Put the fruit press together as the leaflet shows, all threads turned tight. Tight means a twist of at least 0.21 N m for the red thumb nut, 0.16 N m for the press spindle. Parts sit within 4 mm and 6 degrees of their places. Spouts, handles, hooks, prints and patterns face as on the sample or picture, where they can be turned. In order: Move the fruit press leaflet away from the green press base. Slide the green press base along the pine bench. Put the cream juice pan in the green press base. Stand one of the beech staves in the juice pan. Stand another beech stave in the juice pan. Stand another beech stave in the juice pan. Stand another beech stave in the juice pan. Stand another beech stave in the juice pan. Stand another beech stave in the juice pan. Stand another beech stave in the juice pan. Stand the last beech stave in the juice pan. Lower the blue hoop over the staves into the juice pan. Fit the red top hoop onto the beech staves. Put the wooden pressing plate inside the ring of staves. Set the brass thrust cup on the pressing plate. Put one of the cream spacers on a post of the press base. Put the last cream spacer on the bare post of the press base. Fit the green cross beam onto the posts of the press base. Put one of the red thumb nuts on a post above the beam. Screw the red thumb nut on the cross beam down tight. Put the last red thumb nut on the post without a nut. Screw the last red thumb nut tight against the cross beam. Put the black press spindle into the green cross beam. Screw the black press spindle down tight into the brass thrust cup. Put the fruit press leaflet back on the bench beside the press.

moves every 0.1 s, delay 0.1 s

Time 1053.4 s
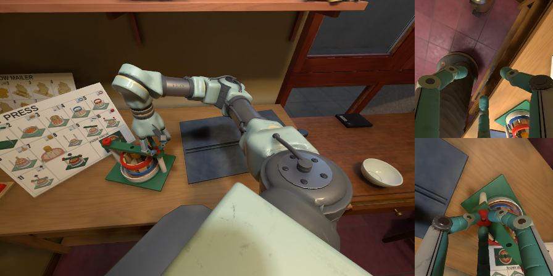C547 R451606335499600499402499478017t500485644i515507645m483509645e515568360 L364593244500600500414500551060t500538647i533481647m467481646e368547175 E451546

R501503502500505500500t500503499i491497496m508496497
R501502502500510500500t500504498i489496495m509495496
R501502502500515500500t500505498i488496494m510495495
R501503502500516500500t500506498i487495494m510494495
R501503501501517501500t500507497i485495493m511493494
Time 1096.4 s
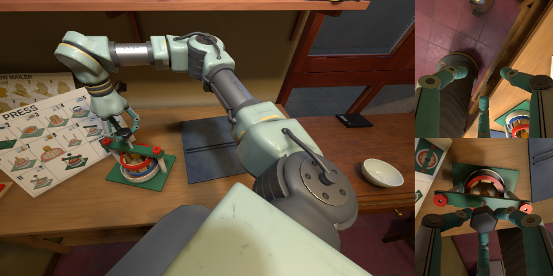C547 R427592340500600500575500434040t500472646i524514646m476513646e496538353 L364593244500600500414500551060t500538647i533481647m467481646e369547174 E451546

R502498500500568500500
R502498499500568500500
R502498500500568500500e494517500
R502498499500568500500
R502498500500568500500i488491494m515494494
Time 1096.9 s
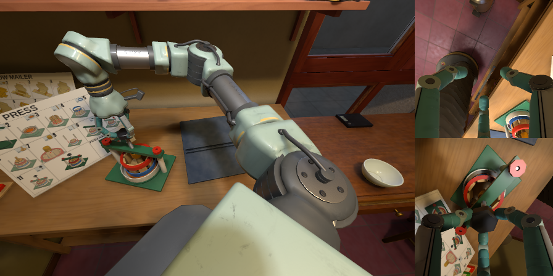C547 R427592340500600500486500401040t500472646i524514646m475513646e496543354 L364593244500600500414500551060t500538647i533481647m467481646e369547174 E451546

R502498499500568501500
R502498499500568501500
R503498499500568500500
R502498499500568500500
R502498499500568500500
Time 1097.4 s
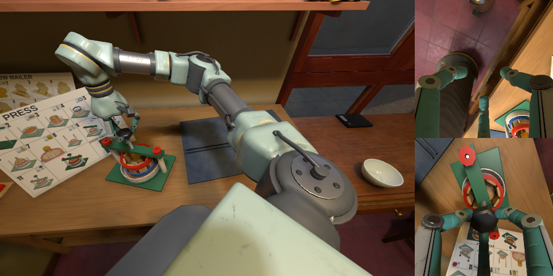C547 R427592340500600500410500457040t500472646i524514646m476514646e494550354 L364593244500600500414500551060t500538647i533481647m467481646e369547174 E451546

R502498499500568500500
R502498499499564500500i486491494m513492495e492519497 Le499502503
R502498499499546500500
hold
hold
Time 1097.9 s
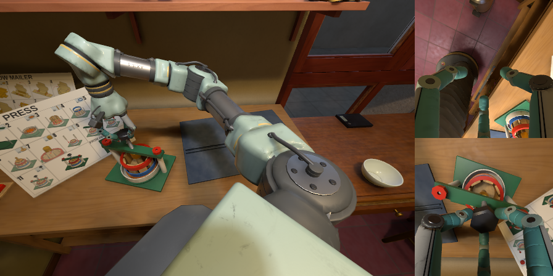C547 R427592340500600500412500547040t500472645i525514646m476514646e492557353 L364594244500600500414500551060t500538647i533481647m467481646e369548174 E451546

hold
hold
Rt500505498i493495497m507496497
R502498499500496500500t500499500i500499500m501500500
R502498499500477500500t500498500i501501500m499501500
R502498499501455500500t500497500i502501500m498501500
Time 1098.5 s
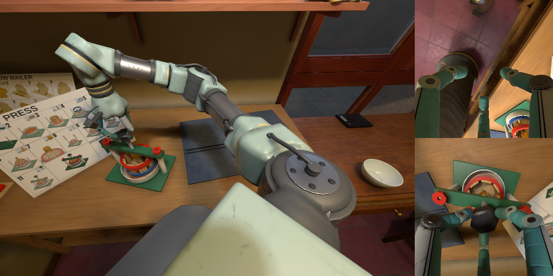C547 R427592340500600500414500551042t500471646i526514646m475515646e492557353 L364594244500600500414500551060t500538647i533481647m467481646e369548174 E451546

R502498500501439500500t500496500i503502500m497502500
R501499500500433500500t500495500i505503500m495503500
R501499500500432500500t500496500
R501499500500431500500t500497501
R501499500500431500500t500498501
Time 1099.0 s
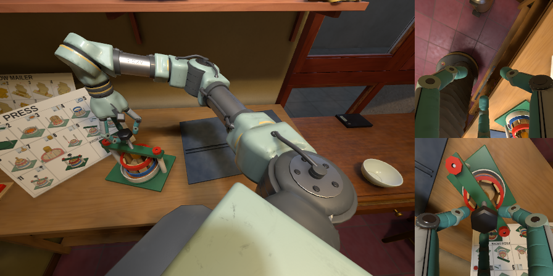C547 R427592340500600500406500467053t500466646i530517646m470518646e494551354 L364594244500600500414500551060t500538647i533481647m467481646e368548175 E451546

R501498500500431500500
R501499499500431500500m499500500
R502499499500431500500
R502499500500431500500
R502499500500431500500
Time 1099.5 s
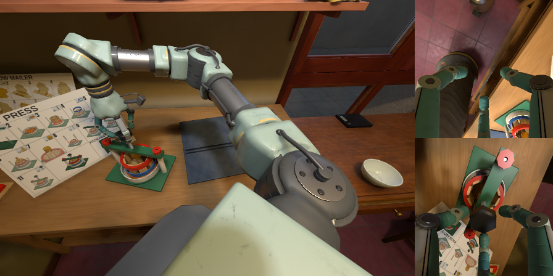C547 R427592340500600500478500402056t500464647i531518646m469518646e495545354 L364594244500600500414500551060t500538647i533481647m467481646e368548175 E451546

R501498500500432500500
R501499500500432500500
R501498500500431500500
R502499499500431500500
R502498499500431501500
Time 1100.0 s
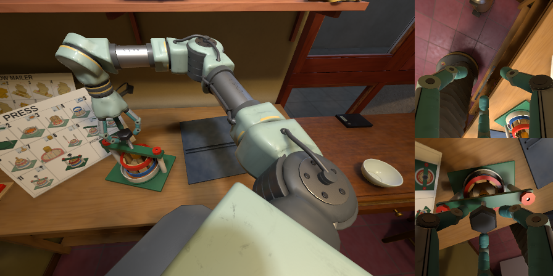C547 R427592340500600500571500429056t500464647i531518646m469518646e496539353 L364594244500600500414500551060t500538647i533481647m467481646e368548175 E451546

R502499499500431501500
R501498500500431500500
R501499500501431500500
R501498500501431500500
R502499500500431500500
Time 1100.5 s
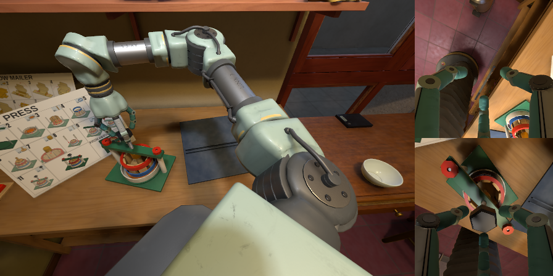C547 R427592340500600500598500522056t500464647i531518646m469518646e496534353 L364594244500600500414500551060t500538647i533481647m467481646e368548175 E451546

R502498499500431500500
R501499499500431500500
R501499499500431500500
R501499500500435500500
R501499500500453500500
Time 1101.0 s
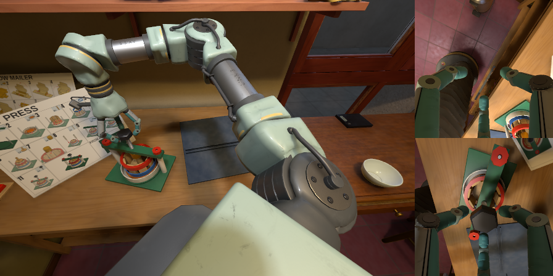C547 R427592340500600500534500594056t500464647i531518646m469518646e497530352 L364594244500600500414500551060t500538647i533481647m467481646e368548175 E451546

hold
hold
hold
hold
R502499500t500504500i497498500m503499500
Rt500512500i490495500m510495500
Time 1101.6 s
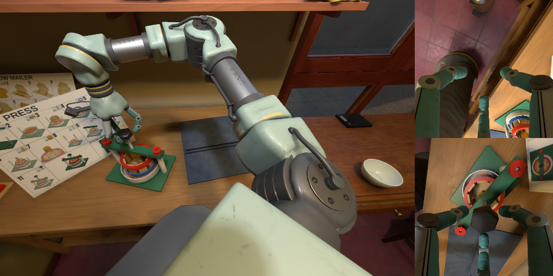C547 R427592340500600500503500600056t500464647i531518646m469518646e497529351 L364594244500600500414500551060t500538647i533481647m467481646e368548175 E451546

Ri490495500
R502499499500504500500t500501500i499500500m501499500
R502499500500522500500t500503498i495497498m503498498e498508501
R502500500500544500500t500508496i489493495m509494496
R502500500500560500500t500513495i484490493m514491494
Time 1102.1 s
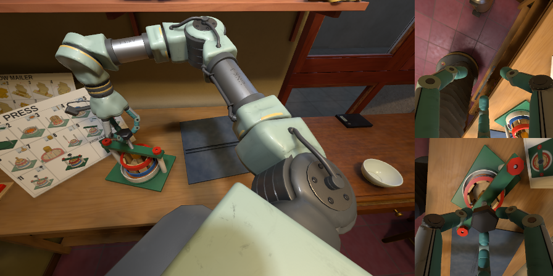C547 R427592340500600500516500599042t500472646i526515646m475515646e497529351 L364594244500600500414500551060t500538647i533481647m467481646e368548175 E451546

R502499500500566500500
R502499500500567501500i485492494
R502499500500568501500m512494495
R502499499500568500500
R502499500499568500500i486492494
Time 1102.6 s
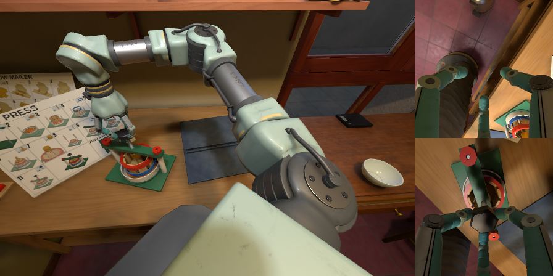C547 R427592340500600500590500544039t500472646i524514646m476513645e497532352 L364593244500600500414500551060t500538647i533481647m467481646e369547175 E451546

R502499500499568500500
R502499500500568500500
R502499499500568500500
R502499500500568500500
R503499500500568500500
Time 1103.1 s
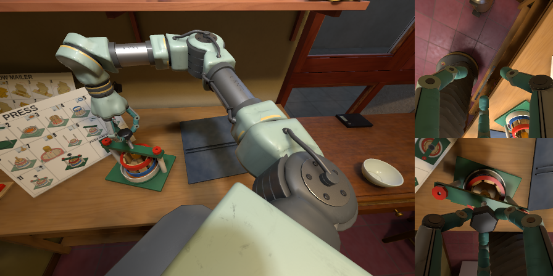C547 R427592340500600500586500449039t500472646i524514646m476513645e497536353 L364593244500600500414500551060t500538647i533481647m467481646e369547175 E451546

R503499500500568500500e496515501
R503498499500568500500
R502499499500568500500i488491494m514494495
R502498499500568500500
R502499499500568500500
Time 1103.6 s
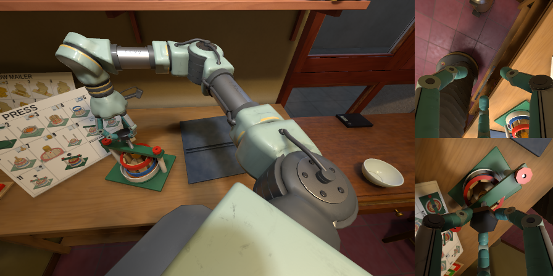C547 R427592340500600501505501400039t500472646i524514646m475513645e496541354 L364593244500600500414500551060t500538647i533481647m467481646e369547174 E451546

R503499500500568500500
R503499500499568500500
R503498499499568500500
R502499499500568500500t500511496i488490494
R502499499500568500500
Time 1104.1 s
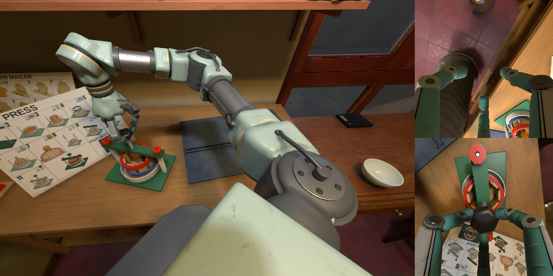C547 R427592340500600500419500441039t500473646i524514646m476514646e495547354 L364593244500600500414500551060t500538647i533481647m467481646e369547174 E451546

R502499499500568500500
R502498499500568501500e493519498
R502498499500564500500
R502498499500546500500
hold
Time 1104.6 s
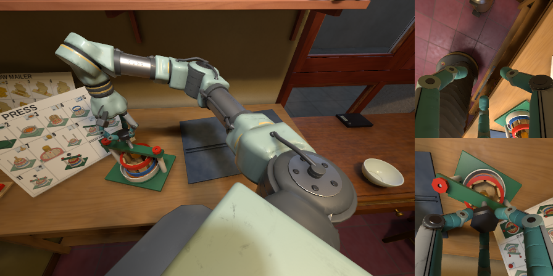C547 R427592340500600500406500534039t500473646i525514646m476515646e493553354 L364593244500600500414500551060t500538647i533481647m467481646e369547174 E451546

hold
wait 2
Rt500508497i489492495m509494496
R502498499500496500500t500503499i496497499m503498499
R502498499500478500500t500499500i501500500m499500500
R502498500500456500500t500498500i502501500m498501500
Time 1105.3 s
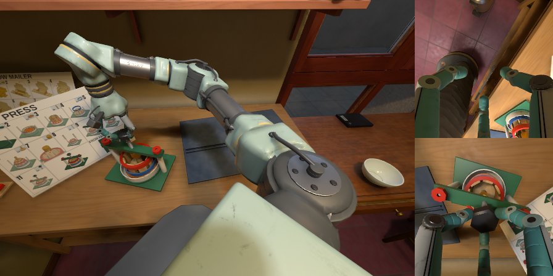C547 R427592340500600500411500545040t500473646i525514646m476515646e493554353 L364593244500600500414500551060t500538647i533481647m467481646e369547174 E451546

R502499500500439500500t500496500i503502500m498502500
R501499500500433500500t500495500i504502500m497503500
R501499500500432500500t500494500i505503500m496503500
R501499500500431500500t500495500m496502500
R501499500500431500500t500496501m497501501
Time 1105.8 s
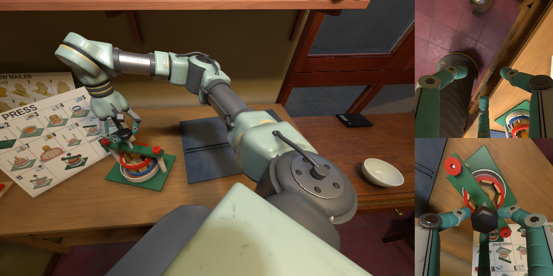C547 R427592340500600501405500468050t500467646i529517646m471517646e494549354 L364593244500600500414500551060t500538647i533481647m467481646e368547175 E451546

R501498499500431500500i501501501
R501498499500431500500
R501499499500431500500
R502499500500431500500
R502499500500431500500
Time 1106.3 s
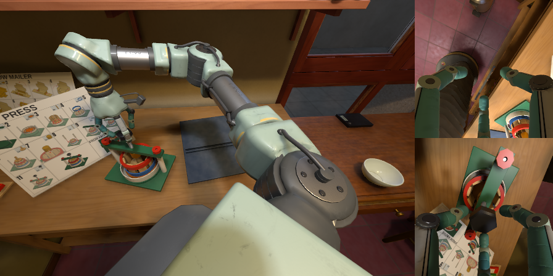C547 R427592340500600500476500403057t500463647i532518647m468519647e495542354 L364593244500600500414500551060t500538647i533481647m467481646e368547175 E451546

R502498500500431500500
R501498500500431500500
R501498500500431500500
R501499500500431500500e500495499
R501499499500431500500
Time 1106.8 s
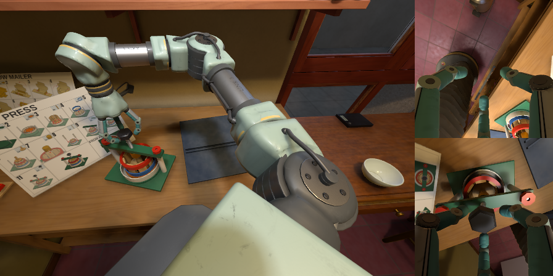C547 R427592340500600500569500428057t500463647i532518647m468519647e496537353 L364593244500600500414500551060t500538647i533481647m467481646e368547175 E451546

R501499499500431501500
R501499499500431500500
R502499500500431500500
R502498500500431500500
R502499500500431500500
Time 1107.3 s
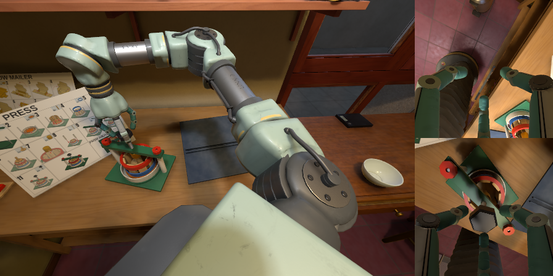C547 R427593340500600500598500520057t500463647i532518647m468519647e496534353 L364593244500600500414500551060t500538647i533481647m467481646e368547175 E451546

R501498499500432500500
R501499499500431500500
R501499500500431501500
R501499500500435500500
R502499500500454500500
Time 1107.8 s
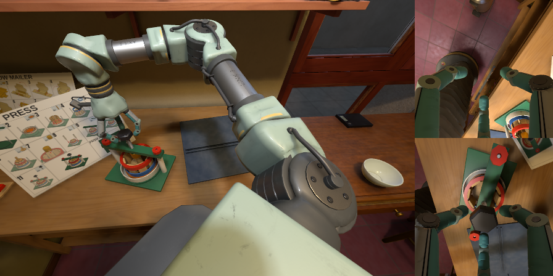C547 R427592340500600500535500594057t500463647i532518647m468519647e497530352 L364593244500600500414500551060t500538647i533481647m467481646e368547175 E451546

R502498499500475500500
hold
hold
R501499500
Rt500505500i496498500m504497500
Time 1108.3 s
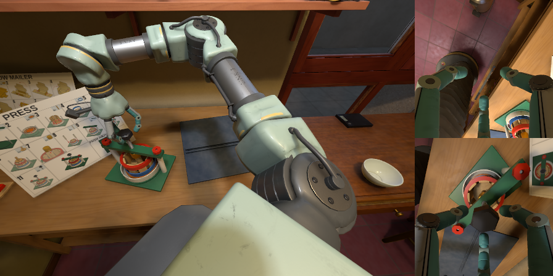C547 R427592340500600500495500600057t500463647i532518647m468519647e497529351 L364593244500600500414500551060t500538647i533481647m467481646e368547175 E451546

Rt500513500i489494500m511494500
Rt500510500i492495500m508495500
Rt500505499i493496498m506496498
R501500500500504500500t500507496i489493495m510494495
R501500500500523500500t500512494i483490491m516491492
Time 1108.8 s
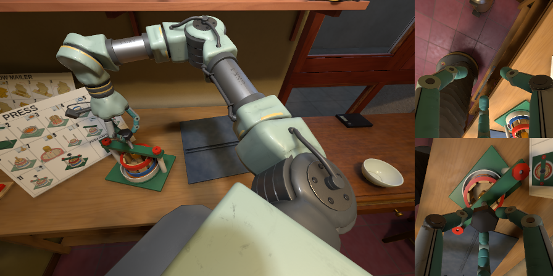C547 R427592340500600500495500600042t500472647i526515647m475514647e497529351 L364593244500600500414500551060t500538647i533481647m467481646e368547175 E451546

R501499499500545500500t500513495i483490492
R501498499500562500500
R502498499500569500500t500512496i485491494
R502498500500570500500
R502498500500570500500m515492494
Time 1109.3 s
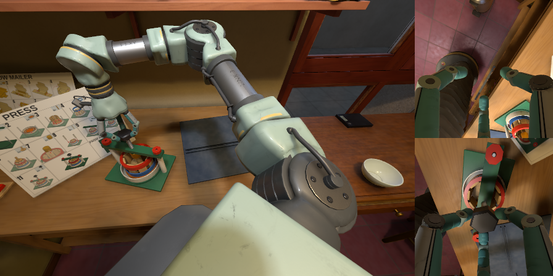C547 R427593340500600500561500579039t500473646i524514646m476513646e497530352 L364593244500600500414500551060t500538647i533481647m467481646e369547175 E451546

R502498500500570500500
R502499500500571501500e496513502
R502499500500571500500
R502499500500571500500
R502498500500570500500
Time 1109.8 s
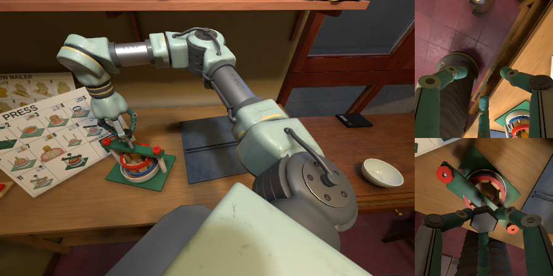C547 R427593340500600500599500489039t500472646i524514646m476513646e497534353 L364593244500600500414500551060t500538647i533481647m467481646e369547175 E451546

R502498500500570500500
R502499500500570500500i486490494m515493494
R502499500500570500500
R502498500500570500500e496516501
R502498500500570500500
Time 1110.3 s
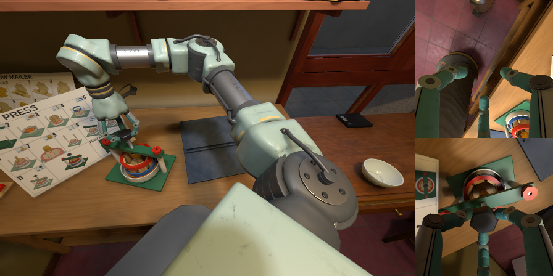C547 R427593340500600500542500409039t500472646i524514646m476513646e496539354 L364593244500600500414500551060t500538647i533481647m467481646e369547175 E451546

R502498500500571500500
R502499500500571500500
R503499499500570500500
R503498499500570501500
R503498499500570501500
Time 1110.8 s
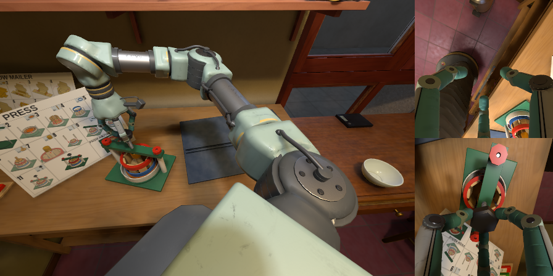C547 R427593340500600501444501417039t500473646i524514646m476514646e495545354 L364593244500600500414500551060t500538647i533481647m467481646e369547174 E451546

R502498499499570500500
R502499499499570500500i486489493
R502498499499569500500
R502498499500563500500
R502498499500556500500
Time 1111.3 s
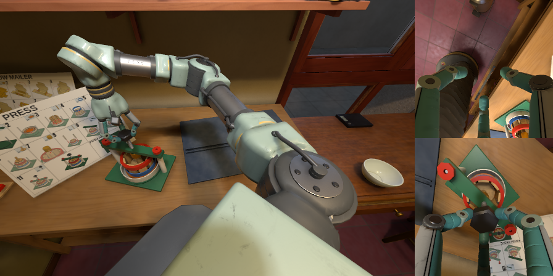C547 R427593340500600500400500504039t500473646i524514646m476514646e494551354 L364593244500600500414500551060t500538647i533481647m467481646e369547174 E451546

R502498499500547500500
R502498499500532500500
hold
hold
hold
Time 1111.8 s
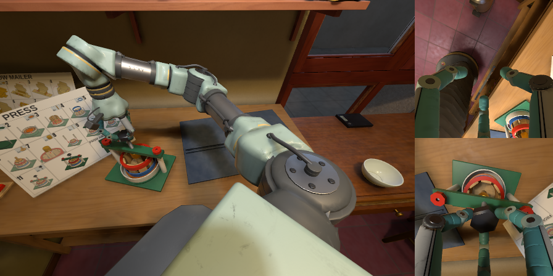C547 R427593340500600500416500554039t500473646i525514646m477514646e492558353 L364593244500600500414500551060t500538647i533481647m467481646e369547174 E451546

hold
Rt500508497i489492496m510494496
R502498499500496500500t500502499i497498499m503498499
R502498499500477500500t500499500i501500500m499500500
R502498499500456500500t500498500i502501500m498501500
R501498500500439500500t500496500i503501500m498502500
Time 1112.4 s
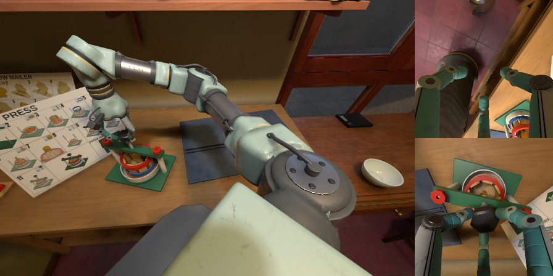C547 R427593340500600500409500542042t500472646i526515647m475514646e492558353 L364593244500600500414500551060t500538647i533481647m467481646e369547174 E451546

R501499500500433500500t500495500i504502500m497503500
R501499500500432500500t500494500i505503500m495504500
R501499500500431500500t500495500
R501499500500431501500
R501499500500431501500
